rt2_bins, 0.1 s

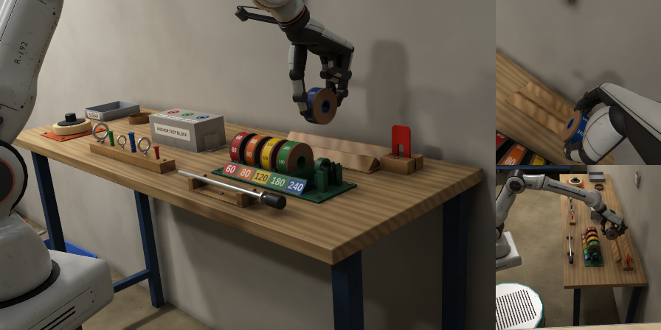R 732 -260 154, 1 0 -100, 94 -34 1, 72, tips 21 20 176, 33 114 178, 9 114 178, -14 59 81, -31 59 73. Base. Camera -441 -742 417, 83 48 -30, 47 -88 -9

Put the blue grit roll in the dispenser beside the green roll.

0 111 124 128 128 128 128 147 128 128 128 128 128 128 128 128 128 128 128 128 128 128 128 128 128 128
